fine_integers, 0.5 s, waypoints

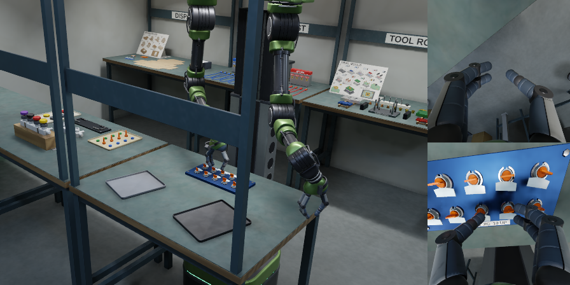R 216 11 876, 1 0 -100, -3 -100 0, 49, tips 0 -33 144, 12 34 147, -12 34 147. L 378 579 912, 0 0 -100, -75 66 0, 24, tips 0 21 145, 12 -20 147, -12 -20 146. Base. Camera 1707 1076 1727, -75 -55 -37, -60 80 4
21595,1140,87615,-31385,411,-130,4925,0,-3262,14427,1151,3397,14694,-1151,3350,14696,37807,57933,91249,-12902,28609,-3,2399,0,2118,14525,1151,-2015,14686,-1152,-1968,14629,0,0,0

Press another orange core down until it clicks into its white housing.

21187,342,85352,-31614,387,-37,5476,0,-3741,14672,1151,3427,14698,-1152,3297,14702,37879,58002,91149,-12902,28618,-6,2388,0,2046,14521,1152,-2072,14688,-1151,-1943,14640,-40,-35,-1
